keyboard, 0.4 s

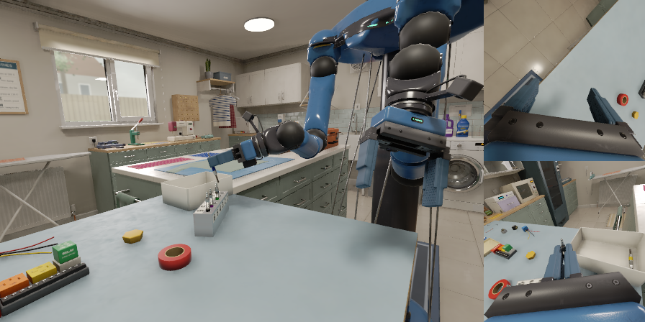R -84 108 662, -95 29 10, 12 5 99, 9. L 235 113 353, -31 87 -38, -95 -30 10, 94. Camera 256, -1 17 99, 100 4 0

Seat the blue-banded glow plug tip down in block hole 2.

R> d18 f15 s25 i3 q3 j13 x9
